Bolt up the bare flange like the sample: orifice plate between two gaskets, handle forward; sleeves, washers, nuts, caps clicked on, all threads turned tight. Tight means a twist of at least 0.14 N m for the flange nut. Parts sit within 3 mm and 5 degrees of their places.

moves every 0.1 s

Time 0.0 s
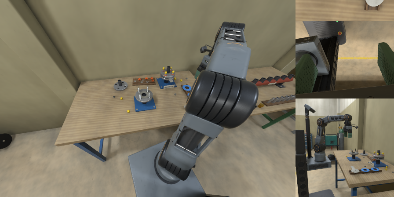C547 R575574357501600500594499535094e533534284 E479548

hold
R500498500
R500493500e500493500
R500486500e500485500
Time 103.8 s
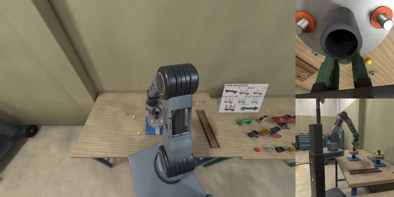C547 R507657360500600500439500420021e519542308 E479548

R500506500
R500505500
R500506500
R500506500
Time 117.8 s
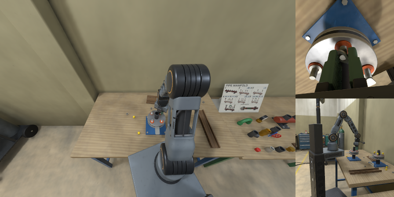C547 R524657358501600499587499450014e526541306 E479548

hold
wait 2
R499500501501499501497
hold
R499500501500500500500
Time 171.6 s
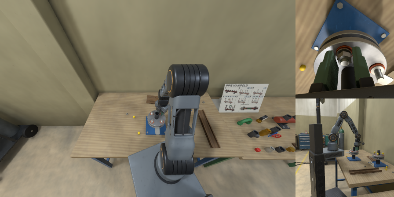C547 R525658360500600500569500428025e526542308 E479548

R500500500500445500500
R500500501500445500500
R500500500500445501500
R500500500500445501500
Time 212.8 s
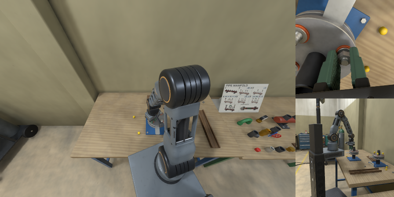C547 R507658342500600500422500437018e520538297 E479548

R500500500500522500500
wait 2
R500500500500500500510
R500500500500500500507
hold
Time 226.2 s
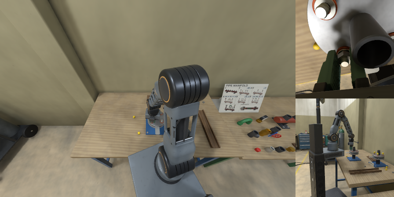C547 R507659342500600500597500477018e520538298 E479548

R500500499499555500500
R500500499499555500500
R500500499500555500500
R500500500500555500500
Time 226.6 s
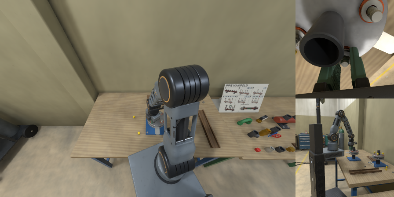C547 R507659342500600500551500414018e520538298 E479548

R500500500500555500500
R500500500500555500500
R500500500499555500500
R500500500499555500500
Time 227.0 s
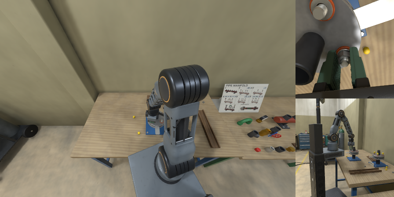C547 R507659342500600500474500404018e520538298 E479548

R500500500500555500500
R500500500500555500500
R500500500500544500500
R500500500500522500500
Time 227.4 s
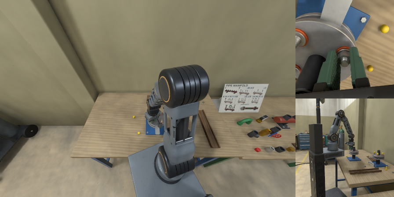C547 R507659342500600500415500447018e520538298 E479548

hold
hold
R500500500500500500510
R500500500500500500507
hold
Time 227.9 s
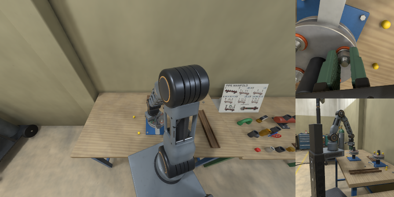C547 R507659342500600500412500452021e520538298 E479548

hold
R500500500500496500500
R500500500500478500500
R500500500500458500500
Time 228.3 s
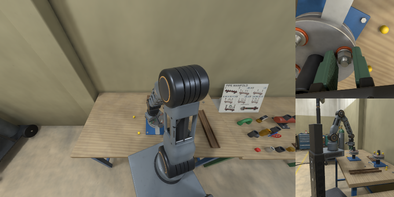C547 R507659342500600500425500434025e520538298 E479548

R500500500500447500500
R500500500500445500500
R500500500500445500500
R501500500500445500500
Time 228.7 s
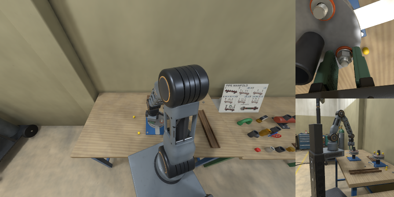C547 R507659342500600500485500401025e520538298 E479548

R501500500500445500500
R500500500500445500500
R500500500500445500500
R500500500500445501500
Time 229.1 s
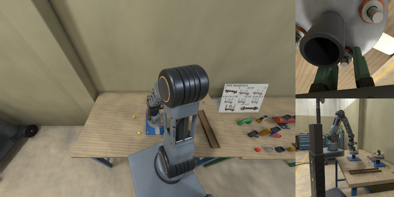C547 R507659342500600500569500427025e520538298 E479548

R500500500500445501500
R500500500500445500500
R500500500500445500500
R500500500500445500500
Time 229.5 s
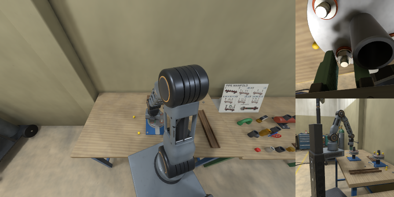C547 R507659342500600500599500489025e520538298 E479548

R500500500500445500500
R500500500501445500500
R500500500500445500500
R500500500500445500500
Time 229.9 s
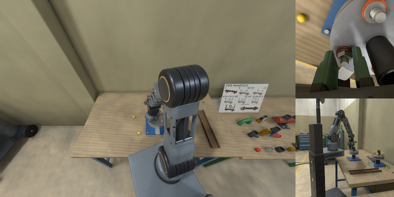C547 R507659342500600500570500571025e519538298 E479548

R500500500500445500500
R500500500500445501500
R500499500500445501500
R500500500500445500500
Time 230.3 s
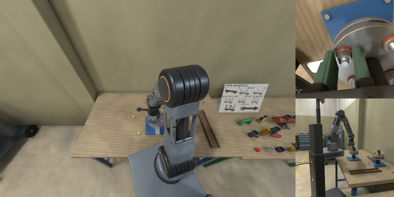C547 R507659342499600500498500600025e520538298 E479548

R500500500501445500500
R500500500501444500500
R501500500500445500500
R500500500500449500500
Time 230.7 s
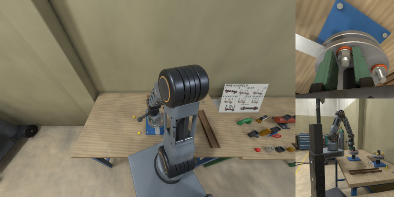C547 R507659342500600500426500568025e520538298 E479548

R500500500500467500500
hold
hold
hold
R500500500500500500475
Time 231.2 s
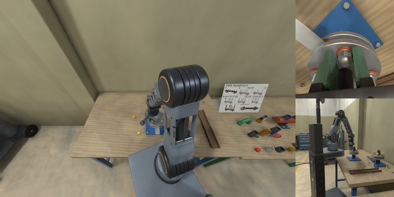C547 R507659342500600500414500552025e520538298 E479548

hold
hold
hold
hold
hold
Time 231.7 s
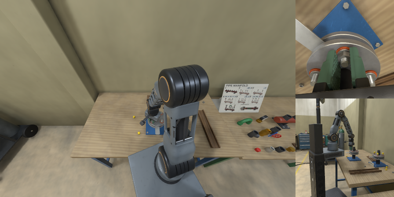C547 R507659342500600500414500551018e520538298 E479548

R501500500500512500500
R501500500500534500500
R501500500500550500500
R501500500500555500500
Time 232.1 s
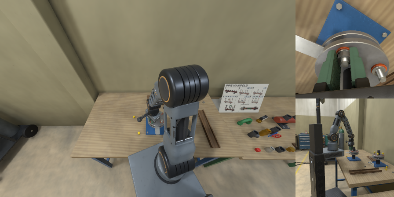C547 R507659342500600500442500581018e520538298 E479548

R501500500500556500500
R501500500500556500500
R501500500499556500500
R501500500499556500500
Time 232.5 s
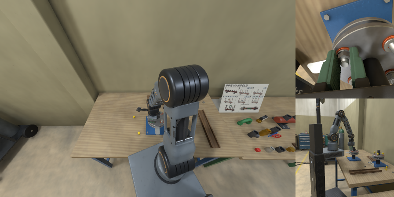C547 R507659342500600500518500598018e520538298 E479548

R501500500500556500500
R501500500500556500500
R501500500499556500500
R501500499499556500500
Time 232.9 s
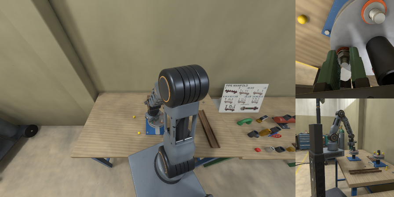C547 R507659342500600500584500555018e520538298 E479548

R501500499499556500500
R501500499499556500500
R501500499499556500500
R501500499499556499500
